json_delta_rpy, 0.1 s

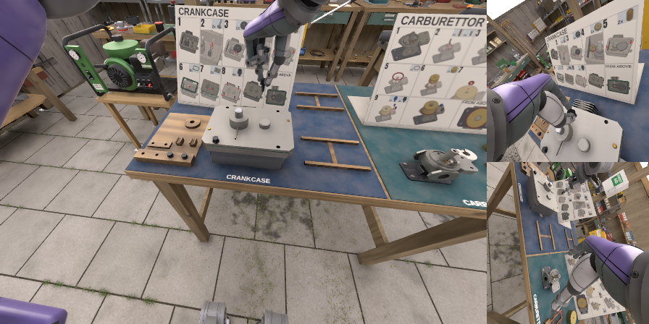R 348 -385 242, 27 -32 -91, 76 64 0, 96, tips 15 -12 123, 21 106 124, 4 106 125, -13 107 122. L 574 14 187, 3 4 -100, -67 -75 -5, 2, tips 15 -34 124, 16 -57 125, 7 -45 63, -10 -43 55. Base. Camera 186 10 353, 63 8 -77, 13 -99 0

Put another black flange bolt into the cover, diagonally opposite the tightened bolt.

{"left": {"position": {"x": 5.5, "y": -12.4, "z": -5.5}, "rotation": {"roll": -0.1, "pitch": -0.2, "yaw": 6.0}, "grip": 0.00}}
